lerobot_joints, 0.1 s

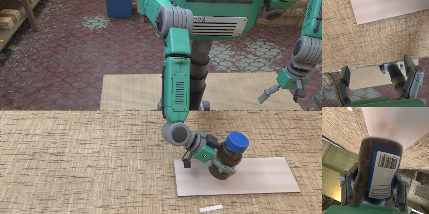R joints 108 -10 -8 63 92 -63 41, 699 -47 207, 23 86 -46, -97 18 -16, 75. L joints 146 -5 15 100 -7 -46 20, 515 164 298, 0 0 -100, 0 -100 0, 116. Torso joints 282. Base. Camera 1045 -342 856, -67 10 -73, 8 99 6
{"right_j1.pos": 108.3, "right_j2.pos": -10.3, "right_j3.pos": -7.6, "right_j4.pos": 63.2, "right_j5.pos": 92.1, "right_j6.pos": -62.6, "right_j7.pos": 40.9, "right_grip.pos": 65, "left_j1.pos": 146.3, "left_j2.pos": -4.6, "left_j3.pos": 15.5, "left_j4.pos": 99.6, "left_j5.pos": -7.1, "left_j6.pos": -46.3, "left_j7.pos": 20.3, "left_grip.pos": 100, "t1.pos": 281.8, "forward.pos": 0.0, "left.pos": 0.0, "turn_left.pos": 0.0}

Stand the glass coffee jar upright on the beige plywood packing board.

{"right_j1.pos": 107.2, "right_j2.pos": -10.6, "right_j3.pos": -3.0, "right_j4.pos": 64.5, "right_j5.pos": 97.9, "right_j6.pos": -58.7, "right_j7.pos": 41.8, "right_grip.pos": 56, "left_j1.pos": 146.3, "left_j2.pos": -4.6, "left_j3.pos": 15.5, "left_j4.pos": 99.7, "left_j5.pos": -7.1, "left_j6.pos": -46.2, "left_j7.pos": 20.3, "left_grip.pos": 100, "t1.pos": 281.9, "forward.pos": 0.0, "left.pos": -0.1, "turn_left.pos": 0.0}
